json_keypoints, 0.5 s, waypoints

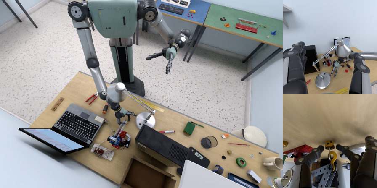R 680 17 25, 42 34 -84, -63 77 0, 32, tips 0 -25 145, 23 93 136, 0 24 147, -23 93 137. L 482 247 494, 67 -73 -7, -74 -66 -13, 126, tips 0 76 145, 23 -74 147, 0 -74 147, -23 -74 147. Base. Camera 997 87 1073, -48 7 -88, 9 100 3
{"right": {"points": [630.2, -23.9, 126.4, 696.6, -3.4, 25.2, 663.8, 36.6, 25.1], "thumb": [0.0, -25.3, 145.4], "index": [23.0, 93.4, 136.3], "middle": [0.0, 24.1, 147.4], "ring": [-23.0, 93.2, 136.5]}, "left": {"points": [401.5, 335.5, 502.3, 428.7, 198.9, 484.1, 536.3, 295.8, 503.6], "thumb": [0.0, 75.8, 144.9], "index": [23.0, -74.1, 146.5], "middle": [0.0, -74.1, 146.5], "ring": [-23.0, -74.1, 146.5]}, "base": [0.0, 0.0, 0.000]}

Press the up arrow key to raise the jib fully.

{"right": {"points": [629.8, -25.1, 126.2, 700.1, -7.9, 25.5, 660.6, 40.5, 25.5], "thumb": [0.0, -31.2, 144.4], "index": [23.0, 101.8, 129.4], "middle": [0.0, 29.4, 146.4], "ring": [-23.0, 101.9, 130.5]}, "left": {"points": [401.0, 334.4, 502.7, 428.2, 197.8, 484.4, 535.8, 294.6, 504.0]}, "base": [-0.1, -0.1, 0.001]}
